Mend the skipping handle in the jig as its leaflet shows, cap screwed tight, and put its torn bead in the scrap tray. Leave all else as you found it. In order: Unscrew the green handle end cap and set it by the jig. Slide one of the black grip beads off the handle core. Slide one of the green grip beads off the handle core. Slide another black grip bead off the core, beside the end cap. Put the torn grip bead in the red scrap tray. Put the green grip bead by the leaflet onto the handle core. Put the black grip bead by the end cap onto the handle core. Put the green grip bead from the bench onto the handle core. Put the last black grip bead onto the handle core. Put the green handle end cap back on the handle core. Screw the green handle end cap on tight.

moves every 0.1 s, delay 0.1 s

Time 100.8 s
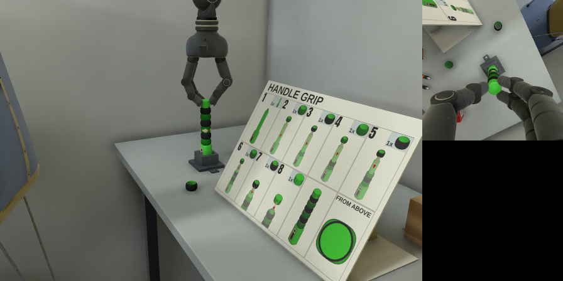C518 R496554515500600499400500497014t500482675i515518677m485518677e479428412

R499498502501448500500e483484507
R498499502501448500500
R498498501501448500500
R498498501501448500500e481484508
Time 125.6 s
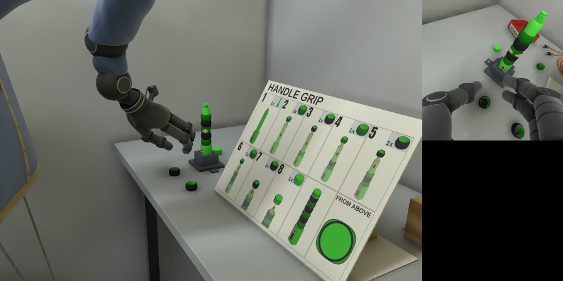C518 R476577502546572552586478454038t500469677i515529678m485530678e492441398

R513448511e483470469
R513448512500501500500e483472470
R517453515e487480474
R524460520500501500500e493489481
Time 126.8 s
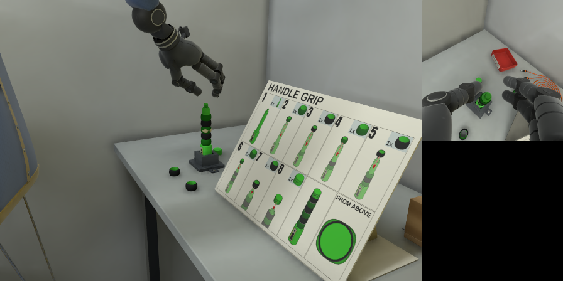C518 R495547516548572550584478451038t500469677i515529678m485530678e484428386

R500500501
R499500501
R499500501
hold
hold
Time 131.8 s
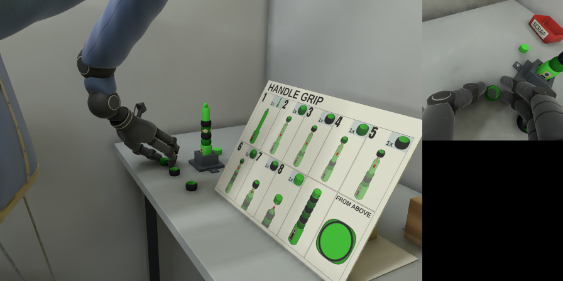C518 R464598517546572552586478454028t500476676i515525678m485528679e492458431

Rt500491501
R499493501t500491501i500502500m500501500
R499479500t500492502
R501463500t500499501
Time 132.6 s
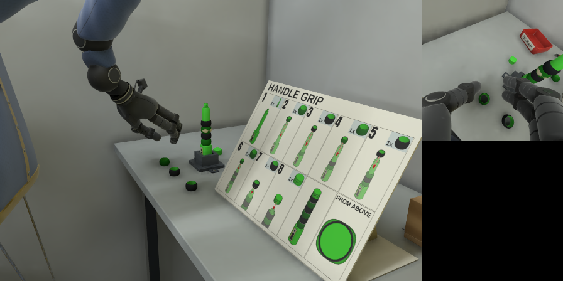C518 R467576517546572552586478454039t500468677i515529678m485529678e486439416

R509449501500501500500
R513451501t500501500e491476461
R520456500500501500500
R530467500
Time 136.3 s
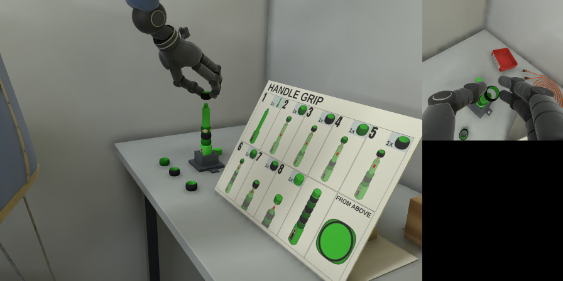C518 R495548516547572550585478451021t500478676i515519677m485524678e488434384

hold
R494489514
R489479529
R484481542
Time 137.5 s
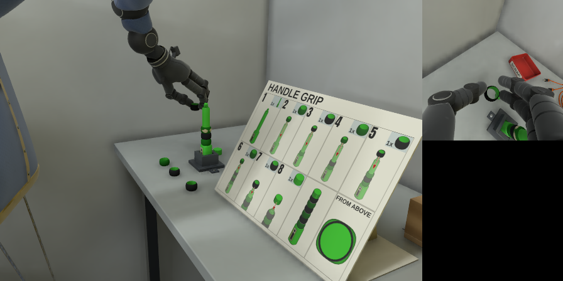C518 R486568542547573550585478451021t500478676i515519677m485524678e489446422

R496552507
R496548505
R497541503
R498529501e505521512
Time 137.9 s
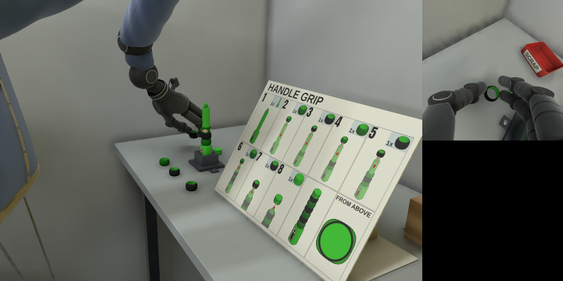C518 R485590545547572550585478451021t500478676i515519677m485524678e493461432

R498519500t500502500
R498509500500498500500t500501500m500499500
R499502499500497500500t500499500i500501500m500501500
R500499499500497500500t500498500i500503500m500502500
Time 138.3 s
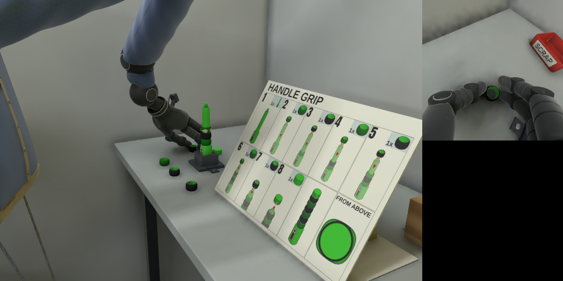C518 R485597546547572551585478453022t500478676i515519677m485524678e494465433

Rt500496500i500504500m500503500
Rt500495500i500505500m500504500
R499499500t500493500i500506500
Rt500493501i500505501
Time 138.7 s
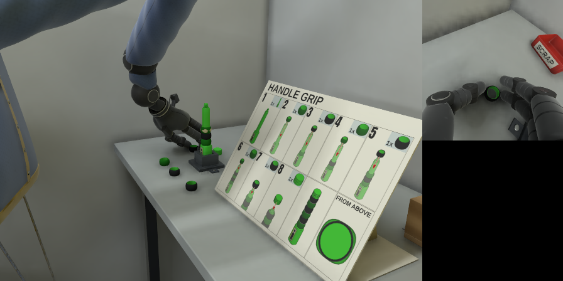C518 R485597545546572552586478454029t500474676i515524677m485528678e495465432

R499492500t500493501i500504501
R499477500t500493501m500501500
R500462500t500498500i500502500
R499451501500501500500t500501500
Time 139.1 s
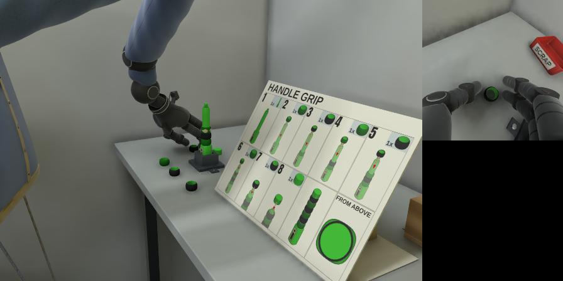C518 R485591545546572552586478455040t500467677i515528678m485529678e493459428

R499446500
R499446500499501500500t500502500e487465482
R501447497e487466479
R503447492499501500500e489468473
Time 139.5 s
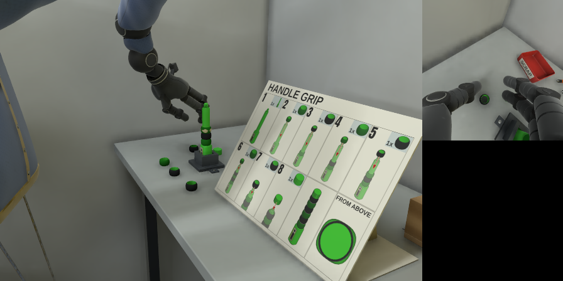C518 R485569545546573551586478453038t500469677i515529678m485530678e488444421

R507452482499501501500e494473464
R511462470499501501500e499479455
R514473460e503486449
R516485453e506494445
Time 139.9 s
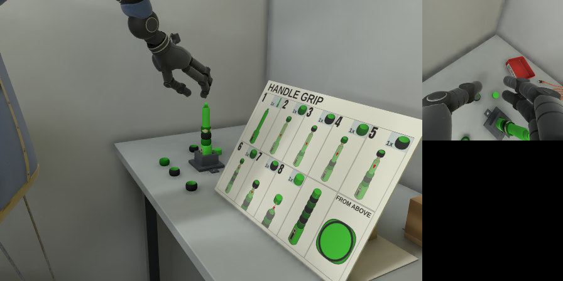C518 R488550535546573550585478453038t500469677i515529678m485530678e486433403

R516493455499501500500
R513498463
R508500476
R503500490
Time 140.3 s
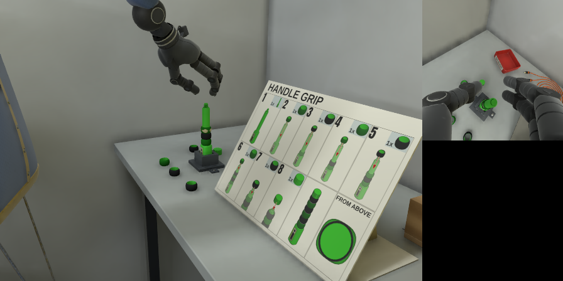C518 R495548517546574549585478452038t500469677i515529678m485530678e488433385

hold
hold
hold
R499511500t500501500i500499500m500498500
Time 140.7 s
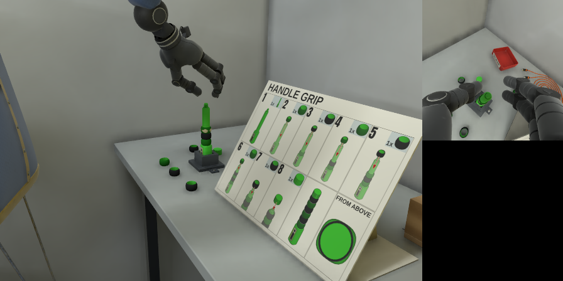C518 R495548516546574549585478452038t500469677i515529678m485530678e488433384

R499524500t500504499i500497499m500496499
R499533501t500501500i500499500m500498500
R499535502t500504499i500497499m500497499e514522512
R498533501t500500501i500500501m500501500e512521512
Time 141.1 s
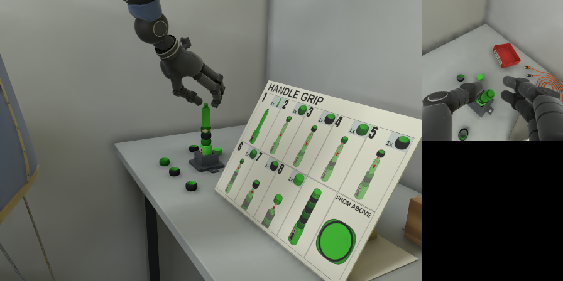C518 R495559516546574549585478452034t500471676i515528678m485527678e493441389

R497529501t500503500i500497500m500496500e512520509
R498523500t500504501i500496501e510518506
R498516500t500505500i500495500m500496500e508514504
R499508501t500505500i500495500m500496500e505508501
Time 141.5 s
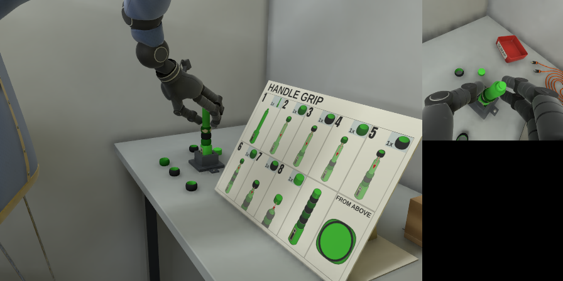C518 R495571516547574549585478452027t500475677i515525678m485524678e496447393

R499502501t500502500i500499500m500499500
Rt500503499i500498499m500497499
hold
R499497501t500504499i500497500m500495499
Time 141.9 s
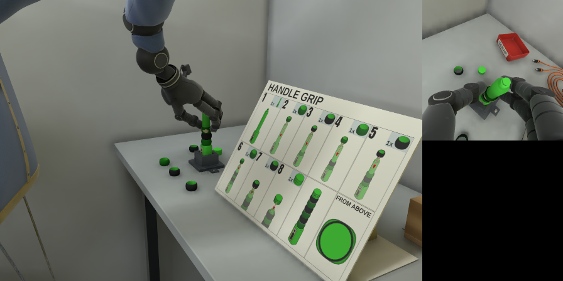C518 R495572516547574549585478452023t500477677i515521678m485524678e497448393

R499488501i500498500
R499477501
R499470501m500494499
R499467501
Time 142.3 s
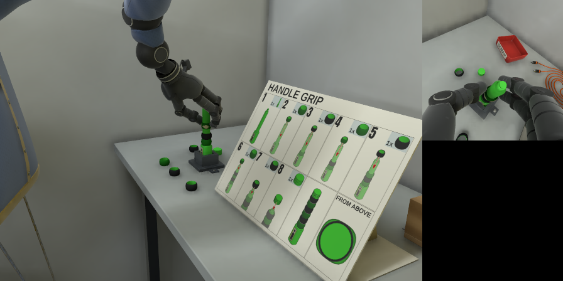C518 R495566516547574549585478452021t500478677i515519678m485523678e494443390

R499466501e489481486
R499468501e488481487
R499473502
R499479501
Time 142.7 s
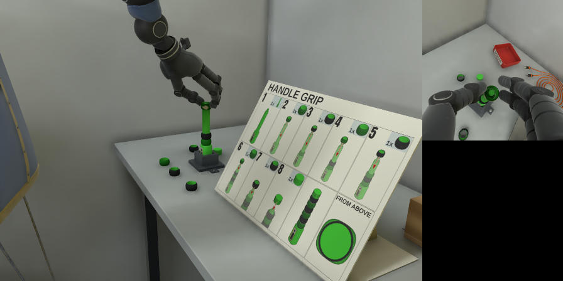C518 R495552516547574549585478452021t500478677i515519677m485523679e489434386

R499488501
hold
hold
R499499501
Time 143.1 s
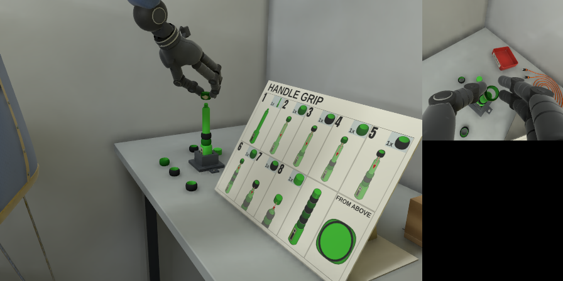C518 R495548516546574549585478452021t500478677i515519677m485523679e488433385

Re507509496
R499499501e513518495
Re516522495
Re515522496
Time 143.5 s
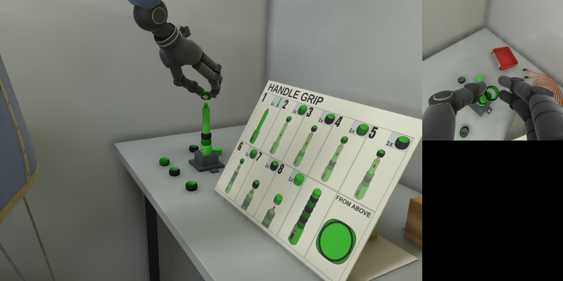C518 R495548516546574549585478452021t500478677i515519677m485523679e492438383

R500498502500501500500e514521497
R506490507499506502500e510516506
R514486514498510503500
R524500522497512503500
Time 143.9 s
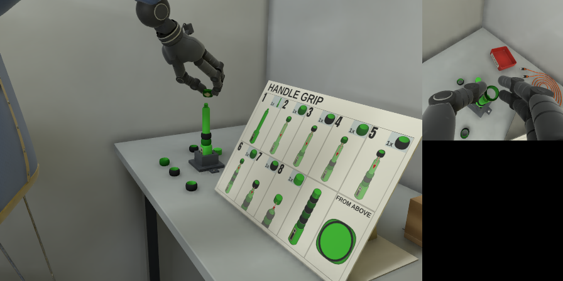C518 R499545518548576544582480446021t500478677i515519677m485523679e495444386

R532518527497512503500
R536528529498512503500
R538529529498512503500
R537528528498512503500
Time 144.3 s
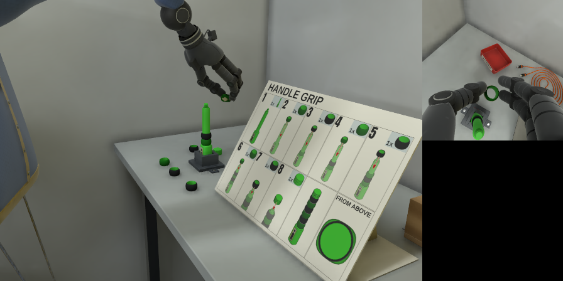C518 R514555529550580532572482433021t500478677i515519677m485523679e497451403

R536529528498511503500
R536529529498511502500
R536529529498512502500
R536528529498512502500
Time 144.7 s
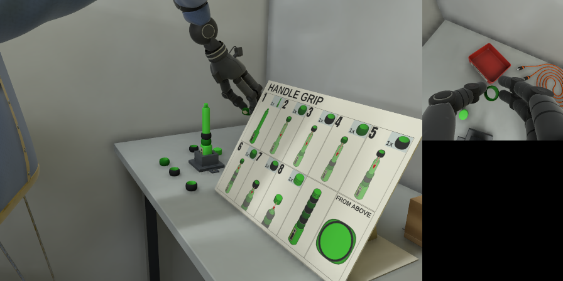C518 R531568541550584521560483422021t500478677i515519677m485523679e497462422

R536528528498511503500
R535527527499511503500
R533525525499510502500
R524518518499507500500
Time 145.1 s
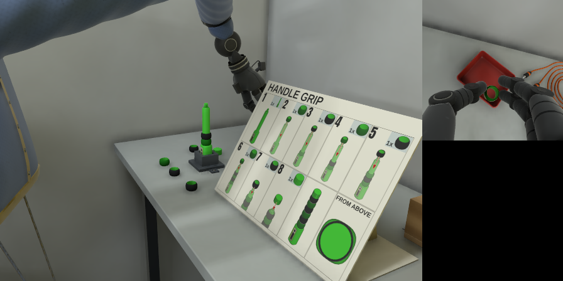C518 R546580552547588510548484414021t500478677i515519677m485523679e495475440

R514510511500505499500
R506503504
hold
R500499499500500500500
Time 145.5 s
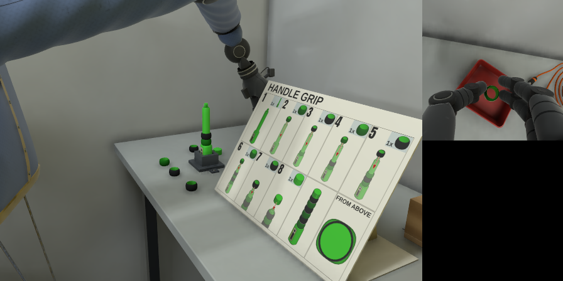C518 R550583555548587508544484412021t500478677i515519677m485523679e493479446

hold
hold
hold
R499498499
R499498498
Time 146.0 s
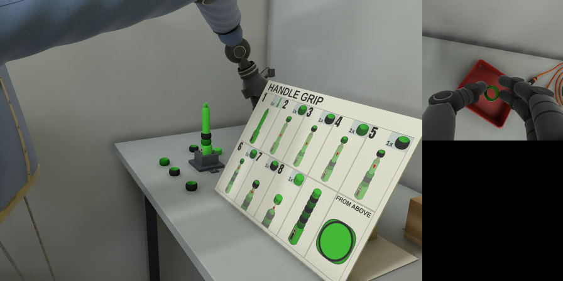C518 R550583555548588508544484412021t500478677i515519677m485523679e493479446

R499497498
hold
R499498499
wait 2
R502508500
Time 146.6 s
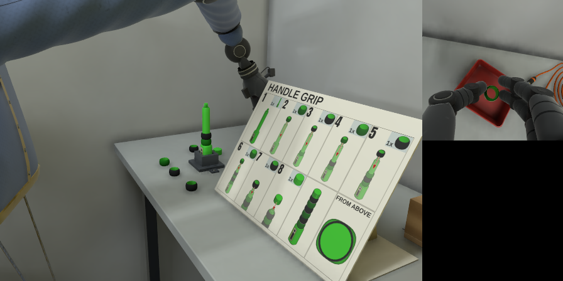C518 R550583555548588508544484412021t500478677i515519677m485523679e493478445

R504517501
R503522501
R501520500
R499516499
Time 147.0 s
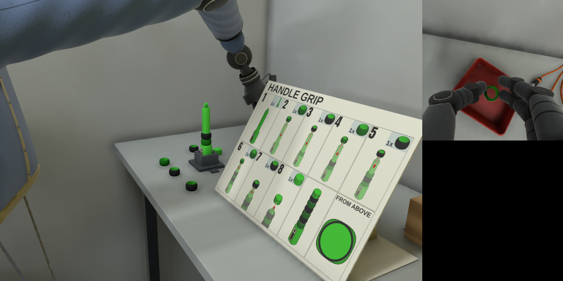C518 R552591555547588507544484412021t500478677i515519677m485523679e494484447

R498512500t500502499m500495498
R499506500500498499500t500501500m500498500
R499501499500496500500t500499500i500501500m500501500
Rt500498500i500503500m500503500
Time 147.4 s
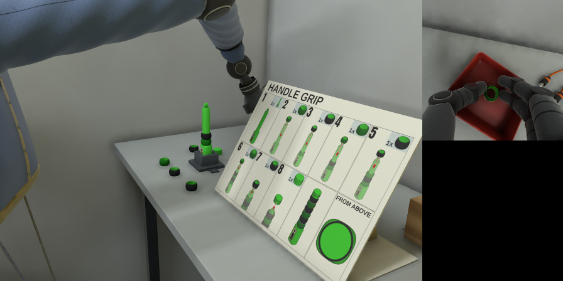C518 R552595555548587508546483413022t500477677i515519677m485523679e495486447

Rt500497500i500504500m500504500
Rt500496500i500504500m500504500
Ri500503500m500502500
R499496500i500503501
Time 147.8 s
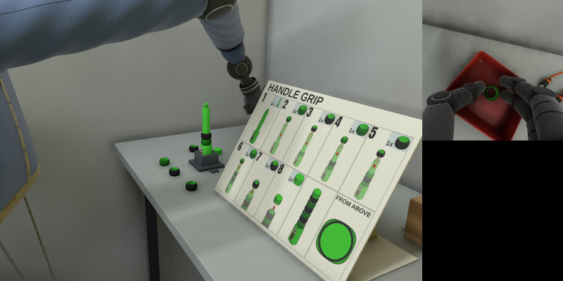C518 R552595555547588509547483413029t500473677i515523678m485527679e495486446

R499484500m500499499
R499472498t500497499i500505500m500502499
R497467490500501499500t500497500i500504500
R495471481500503499500t500498500m500502500
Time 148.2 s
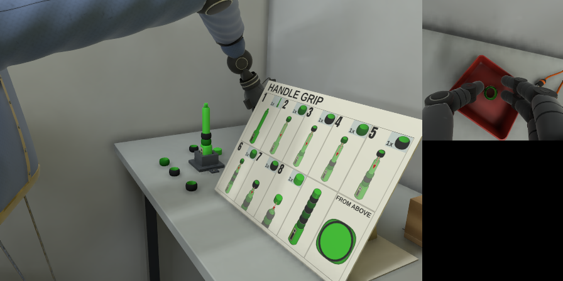C518 R551588555548588509547484413034t500471676i515527678m485528678e494480444

R493482469500506499500
R491495458500508499500
R490501453500509499500
R490502452500509499500e508489473
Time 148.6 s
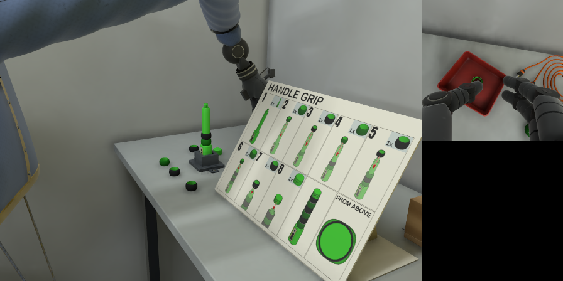C518 R548582540550586505539483409037t500470677i515529678m485529678e498474432

R489502453500509499500e500477480
R489502453499510499500e499479481
R489501456499509499500e497479485
R490502458499508500500e496478486
